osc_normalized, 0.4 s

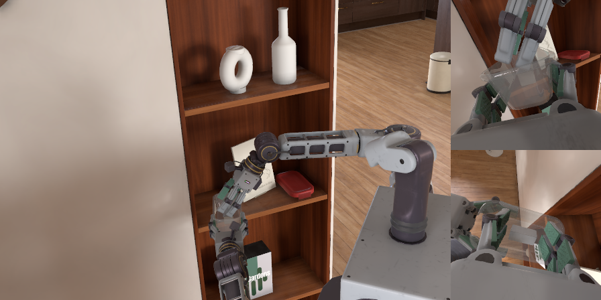R 602 -367 148, 53 27 -80, 44 -90 -1, 68. L 584 -336 102, 45 -89 -1, -89 -45 1, 78. Camera -49 866 1024, 41 -80 -44, -90 -43 -7

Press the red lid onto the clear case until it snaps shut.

[-0.123, -0.161, 0.312, -0.007, -0.009, -0.186, -0.29, 0.000, 0.000, 0.000, 0.000, 0.000, 0.000, -0.20]
